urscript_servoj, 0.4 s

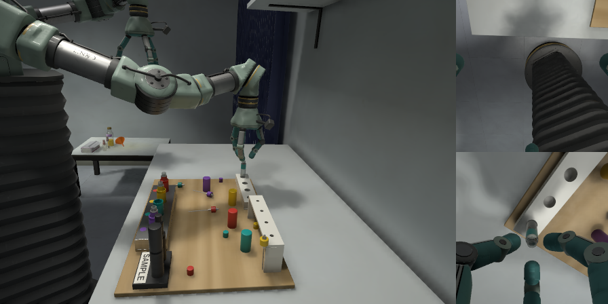R joints 61 30 -30 49 86 -126 -109, 617 -408 111, 0 0 -100, -90 44 0, 29, tips 0 -22 146, 19 11 146, -19 11 147. L joints 106 10 -85 93 -114 119 -46, 452 -25 360, 0 0 -100, 0 -100 0, 142, tips 0 82 147, 71 -41 147, -71 -41 147. Torso joints 481. Base. Camera 76 -1011 400, 58 74 -33, 79 -61 4
servoj([1.0566, 0.5197, -0.5180, 0.8496, 1.4942, -2.2058, -1.9076]) # right
rq_move(204) # right
set_thumb([0.000, -0.022, 0.146]) # right
set_index([0.019, 0.011, 0.146]) # right
set_middle([-0.019, 0.011, 0.147]) # right
servoj([1.8497, 0.1673, -1.4865, 1.6147, -1.9957, 2.0782, -0.7985]) # left
rq_move(0) # left
set_thumb([0.000, 0.082, 0.147]) # left
set_index([0.071, -0.041, 0.147]) # left
set_middle([-0.071, -0.041, 0.147]) # left
set_torso([0.481])
set_base([0.000, 0.000, 0.0000])

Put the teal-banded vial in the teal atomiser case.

servoj([1.0452, 0.5109, -0.5233, 0.8199, 1.4571, -2.1492, -1.9606]) # right
set_thumb([0.000, -0.022, 0.147]) # right
set_base([0.000, 0.000, -0.0004])
